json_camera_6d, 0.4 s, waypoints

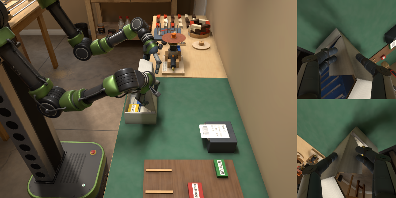R 6 -14 1034, 15 45 88, -69 68 -23, 45, tips 0 -31 145, 12 30 147, -12 32 147. L 21 -145 1191, 10 96 26, 61 15 -78, 45, tips 0 32 145, 12 -30 146, -12 -31 146. Base. Camera 813, -3 -77 -64
{"right": {"position": [0.006, -0.014, 1.034], "rotation": [0.704, 0.578, -0.412, -0.694, 0.683, -0.226], "gripper": 0.045, "thumb": [0.000, -0.031, 0.145], "index": [0.012, 0.030, 0.147], "middle": [-0.012, 0.032, 0.147]}, "left": {"position": [0.021, -0.145, 1.191], "rotation": [0.783, -0.235, 0.576, 0.614, 0.148, -0.775], "gripper": 0.045, "thumb": [0.000, 0.032, 0.145], "index": [0.012, -0.030, 0.146], "middle": [-0.012, -0.031, 0.146]}, "base": [0.000, 0.000, 0.000]}

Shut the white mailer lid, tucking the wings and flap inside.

{"right": {"position": [-0.022, 0.002, 1.048], "rotation": [0.667, 0.514, -0.540, -0.663, 0.740, -0.115], "gripper": 0.044, "thumb": [0.000, -0.031, 0.145], "index": [0.012, 0.030, 0.147], "middle": [-0.012, 0.029, 0.147]}, "left": {"position": [-0.006, -0.130, 1.207], "rotation": [0.755, -0.374, 0.539, 0.589, 0.022, -0.808], "gripper": 0.045, "thumb": [0.000, 0.032, 0.145], "index": [0.012, -0.030, 0.146], "middle": [-0.012, -0.030, 0.146]}, "base": [0.000, 0.000, 0.000]}
